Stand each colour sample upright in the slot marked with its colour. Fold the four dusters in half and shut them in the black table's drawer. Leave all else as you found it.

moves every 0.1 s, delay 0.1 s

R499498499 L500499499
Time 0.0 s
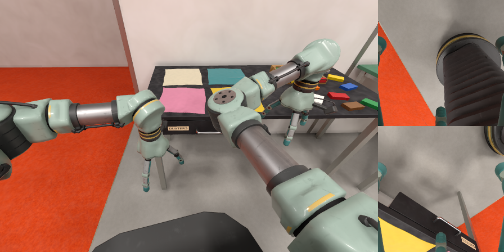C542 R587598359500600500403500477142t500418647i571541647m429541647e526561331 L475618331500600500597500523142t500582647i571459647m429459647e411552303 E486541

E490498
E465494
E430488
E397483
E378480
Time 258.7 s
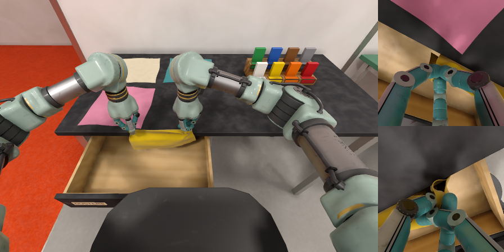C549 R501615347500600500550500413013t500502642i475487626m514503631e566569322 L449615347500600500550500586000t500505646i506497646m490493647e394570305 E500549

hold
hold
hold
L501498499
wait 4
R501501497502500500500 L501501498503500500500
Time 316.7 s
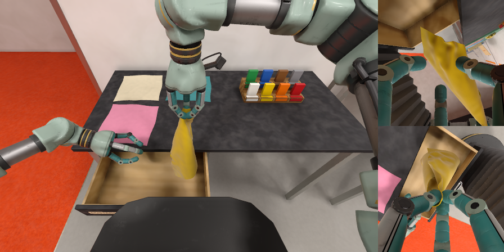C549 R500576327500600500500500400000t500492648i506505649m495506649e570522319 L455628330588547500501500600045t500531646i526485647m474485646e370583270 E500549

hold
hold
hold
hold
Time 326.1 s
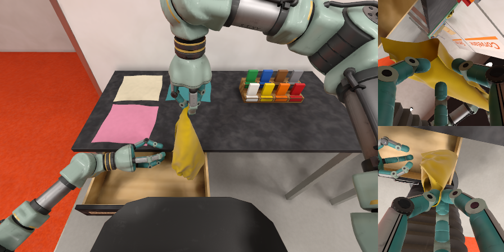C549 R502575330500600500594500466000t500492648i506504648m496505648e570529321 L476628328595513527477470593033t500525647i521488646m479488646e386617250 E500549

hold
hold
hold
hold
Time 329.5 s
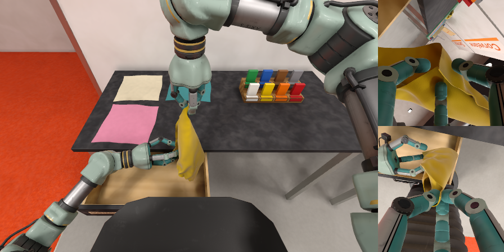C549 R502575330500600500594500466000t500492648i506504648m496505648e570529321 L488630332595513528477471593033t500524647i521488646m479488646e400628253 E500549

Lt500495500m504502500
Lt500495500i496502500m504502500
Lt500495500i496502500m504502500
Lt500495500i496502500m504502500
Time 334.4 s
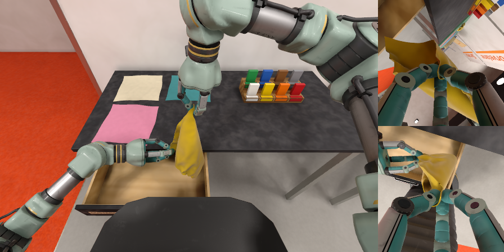C549 R506576330492600504597509476000t500492648i506504648m496505648e578536321 L483627331591532527482472594000t500505648i506494648m492495648e389618258 E500549

R516507499504488510500 L482482499494500522500
R516509499504488509500 L482481499494500523500
R515509499504488509500 L483480499493500522500
R514510499504488509500 L483480499493499522500
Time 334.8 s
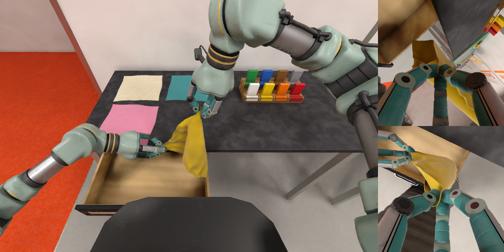C549 R511578330480598506597520490000t500492648i506504648m496505648e587546319 L476622330580555523489475596000t500505648i506494648m492495648e381605268 E500549

R513511498504488509500 L485479499493499522500
R512512498504488509500 L486478500493500523500
R511513498504488509500 L487478500493500522500
R510513499504488509500 L488477500493500522500
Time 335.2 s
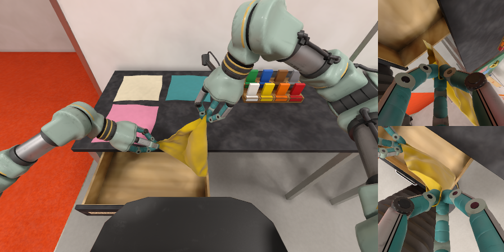C549 R515582330470595507595530504000t500492648i506504648m496505648e594558316 L470617330563575519494480598000t500505648i506494648m492495648e379592279 E500549

R509514499504488509500 L489477499494500522500
R508514499504488509500 L490476499494500523500
R506515499504488509500 L491475499494500523500
R505516499503488509500 L493475500493500522500
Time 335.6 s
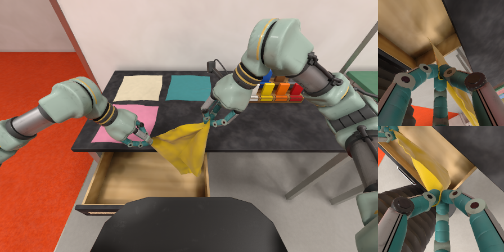C549 R517587330460591506590539518000t500492648i506504648m496505648e598570312 L466610330543589513498487599000t500505648i506494648m492494648e381578291 E500549

R504516499504488509500 L494475500493500522500
R502516499504488509500e494546485 L495476500494500521500
R501514499503489508500e487546487 L496477500495500519500
R501512499503491507500e481545488 L497480499496500517500
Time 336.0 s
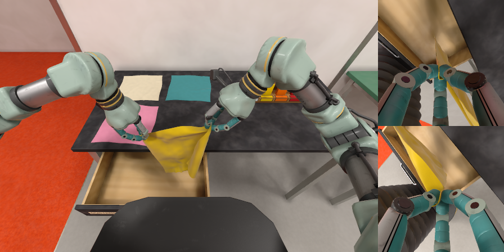C549 R518592330450586504583547532000t500492648i506504648m496505648e600583307 L463603330520598506500494600000t500505648i506494648m492494648e388562302 E500549

R501509499502493505500e482537490 L497484499496499514500
R501507499502495504500e483529492 L498488499497499511500
R500504499e488519495 L498492499
L499495499499500503500
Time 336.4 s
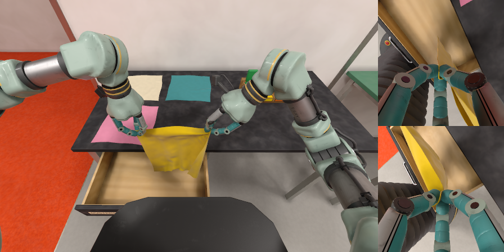C549 R518596330444583501576551541000t500492648i506504648m496505648e594596303 L461598330503600501501499600000t500505648i506494648m492494648e394550308 E500549

hold
hold
L500499499
hold
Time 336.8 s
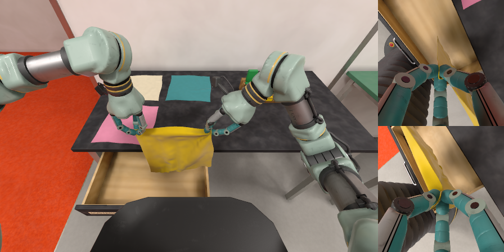C549 R518597330443582501575552542000t500492648i506504648m496505648e593598303 L461597330500600500500500600000t500505648i506494648m492494648e395548308 E500549

hold
hold
L500500499
hold
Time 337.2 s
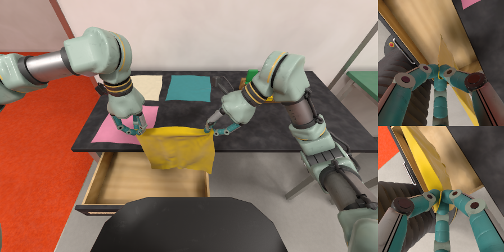C549 R518597330443582501575552542000t500492648i506504648m496505648e593598303 L461597330500600500501500600000t500505648i506494648m492494648e395549308 E500549

hold
hold
hold
hold
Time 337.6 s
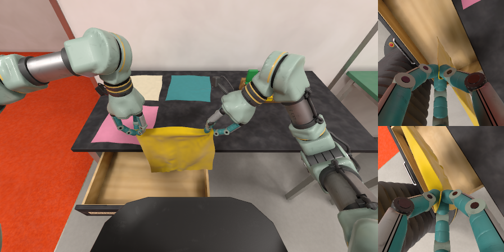C549 R518597330443582501575552542000t500492648i506504648m496505648e593598303 L461597330500600500501500600000t500505648i506494648m492494648e395549308 E500549

hold
hold
hold
hold
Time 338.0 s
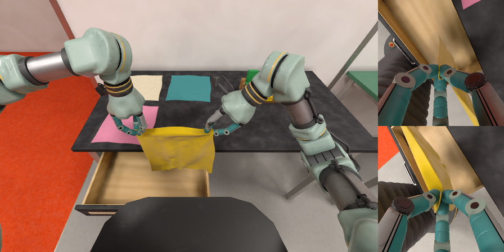C549 R518597330443582501575552542000t500492648i506504648m496505648e593598303 L461597330500600500501500600000t500505648i506494648m492494648e395549308 E500549

hold
hold
hold
hold
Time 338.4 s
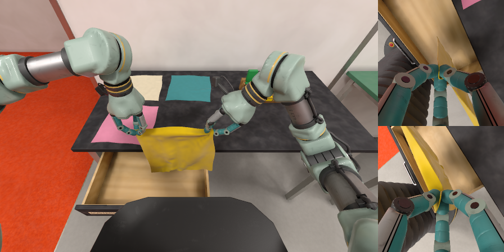C549 R518597330443582501575552542000t500492648i506504648m496505648e593598303 L461597330500600500501500600000t500505648i506494648m492494648e395549308 E500549

hold
hold
hold
hold
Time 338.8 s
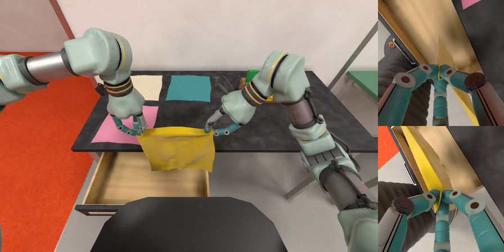C549 R518597330443582501575552542000t500492648i506504648m496505648e593598303 L461597330500600500501500600000t500505648i506494648m492494648e395549308 E500549

hold
hold
hold
hold
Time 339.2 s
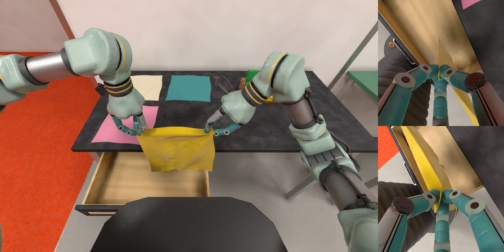C549 R518597330443582501575552542000t500492648i506504648m496505648e593598303 L461597330500600500501500600000t500505648i506494648m492494648e395549308 E500549

L499498499
R497498500500501499500 L496498500
R493498501499502498500 L492498502
R486498503497504497500 L487498504
R481498505496506495500 L482498505
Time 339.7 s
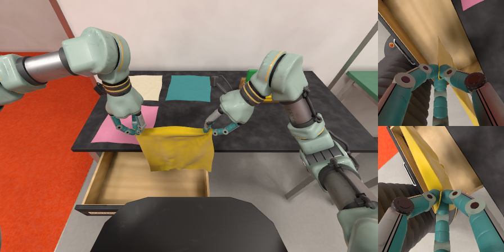C549 R517597331444583501576551540000t500492648i506504648m496505648e592597304 L459597331500600500501500600000t500505648i506494648m492494648e394549308 E500549

R476497507495508494500 L478497507
R474497508495509493500 L474497508
R472497509495510493500 L473497509
R472497509495510493500 L473498509
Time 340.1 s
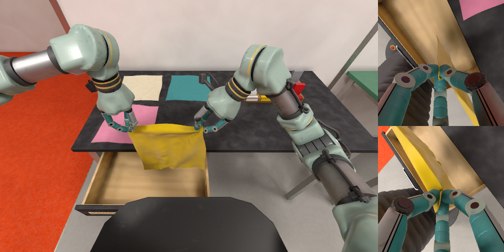C549 R509596333450586501582548531000t500492648i506504648m496505648e587593309 L452596334500600500500500600000t500505648i506494648m492494648e390549305 E500549

R474499509495509493500 L475500509
R477503508495508494500 L478504508
R483512507497506496500e485494507 L484512508e495517495
R490519506e483516497 L490519507
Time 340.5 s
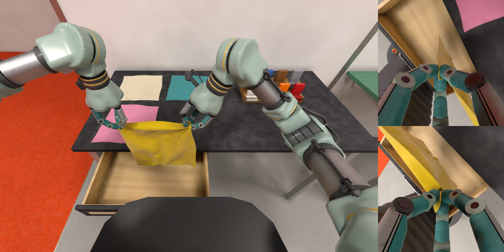C549 R501597336457590500588543519000t500492648i506504648m496505648e579586315 L444597337500600500501500600000t500505648i506494648m492494648e386551301 E500549

R495525506e485526492 L495525506
R498527505e484533488 L497526505
R498528502 L498527501
R499527497 L499527497
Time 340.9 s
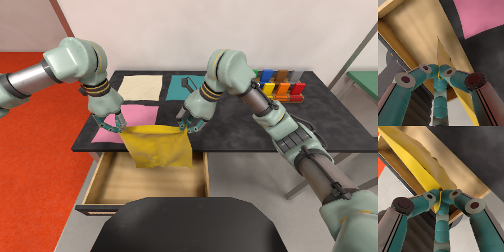C549 R499605339457591500589542517000t500492648i506504648m496505648e575592313 L442605339500600500501500600000t500505648i506494648m492494648e385557300 E500549

R500527492 L500526492
R501526488 L501526488
R501525484 L501524484
R501523481 L501523481
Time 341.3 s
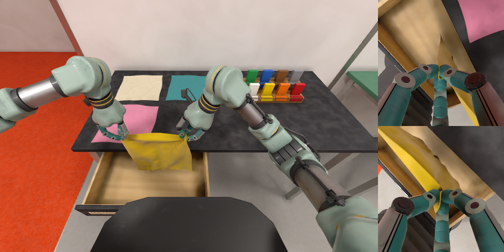C549 R498614337457590500589542517000t500492648i506504648m496505648e573600309 L442614337500600500501500600000t500505648i506494648m492494648e384564298 E500549

R501521479 L501521479
R501520478 L500520478
R501520477 L500520477
R501520476e500522481 L501520477
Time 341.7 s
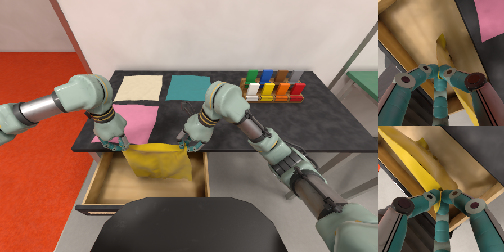C549 R498622330457590501589542517000t500492648i506504648m496505648e574607304 L442622331500600500501500600000t500505648i506494648m492494648e382569295 E500549

R501520477e499522481 L501520476
R501519477e499522480 L501520476
R501519477 L500519477
R501519476 L501519477
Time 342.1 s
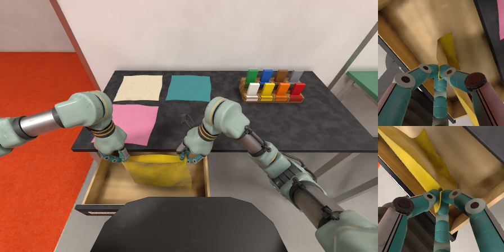C549 R498629323457590501589542517000t500492648i506504648m496505648e575614297 L441629323500600500501500600000t500505648i506494648m492494648e380573291 E500549

R501520477 L501519477
R501520477 L501519477
R501520477 L501519477
R501520477 L501520477
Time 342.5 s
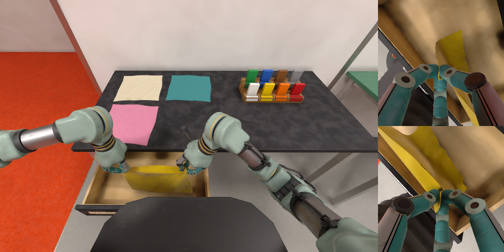C549 R498635316457590501589542517000t500492648i506504648m496505648e575621291 L442636316500600500501500600000t500505648i506494648m492494648e378577287 E500549

R501520477e498519474 L501520477
R501519478e497519473 L501519477
R501517480 L500516480
R501514483 L500514482
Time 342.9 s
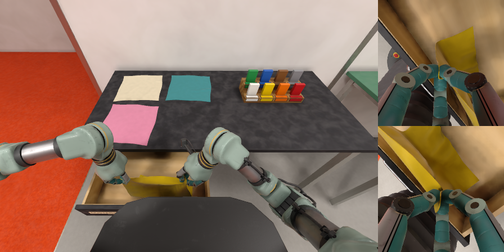C549 R498642309457590501589542517000t500492648i506504648m496505648e575627282 L442642309500600500501500600000t500505648i506494648m492494648e377582284 E500549

R501511486 L501511486
R501508489 L501508489
R501505493 L501504493
R501502496
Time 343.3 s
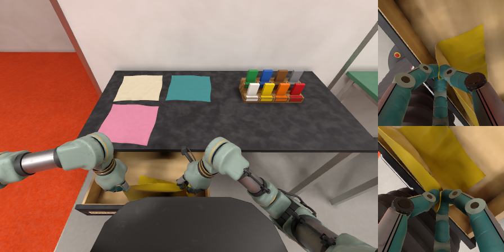C549 R498646305457590501589542517000t500492648i506504648m496505648e575631276 L442646305500600500501500600000t500505648i506494648m492494648e376585281 E500549

hold
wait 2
R501496503 L501496502
R501492507 L501492506
R501488513 L501486511e503496507
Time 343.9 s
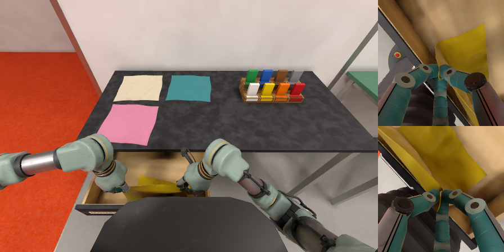C549 R498647304457590501589542517000t500492648i506504648m496505648e575631275 L441647305500600500501500600000t500505648i506494648m492494648e376585280 E500549

R501484517 L501482515
R501481522 L501478518
R501478525e498482528 L501475520
R501476527e497481529 L501473522
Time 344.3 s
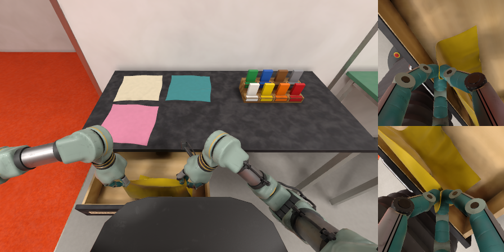C549 R498643310457591501589542517000t500492648i506504648m496505648e575628282 L442642309500600500501500600000t500505648i506494648m492494648e377583283 E500549

R501476528e496480528 L501472523
R501476528e496479527 L501472523
R501476528e496478526 L502472523
R501475528e496477525 L502473523
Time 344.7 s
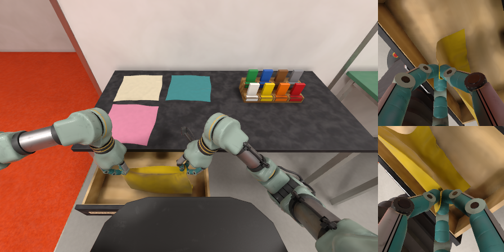C549 R498635319458591500589542517000t500492648i506504648m496505648e574621291 L442634317500600500500500600000t500505648i506494648m492494648e378577287 E500549

R501475528500500500500e495477525 L501473523
R501475528 L501473523499500500500
R501476528 L501472523
R501477528 L502474523
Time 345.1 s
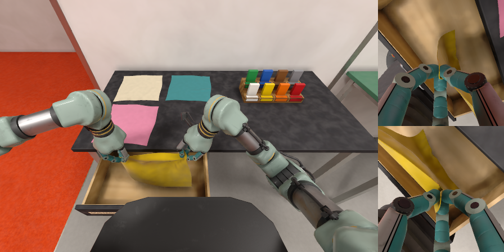C549 R498628328458591500589542517000t500492648i506504648m496505648e573614299 L442625324500600500501500600000t500505648i506494648m492494648e380572292 E500549

R501479530 L502475523
R501482530 L502478522
R500485531500500500500 L502481522
R500488528e486488511 L502484520
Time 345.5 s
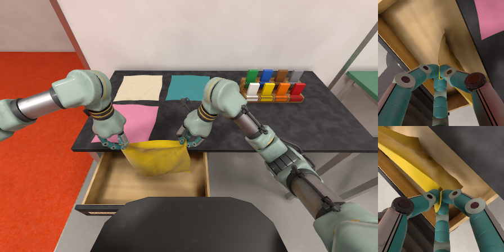C549 R498621338458591500589542517000t500492648i506504648m496505648e571606305 L442617332500600499501501600000t500505648i506494648m492494648e383567296 E500549

R500489525e485490510 L502486517
R501492519 L502488514
R501493514 L501491510501500501500
R501498506 L501496504
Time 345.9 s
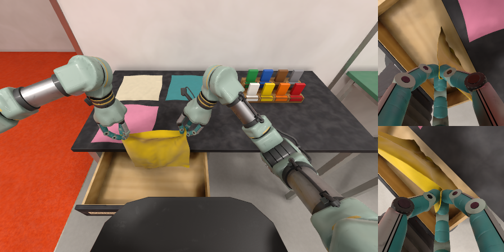C549 R498618347458591500589542517000t500492648i506504648m496505648e568602308 L442613338500600499501501600000t500505648i506494648m492494648e385564299 E500549

R501502500 L501501499
R501507494 L501506494
R501511490 L501511490
R501516486 L501514487
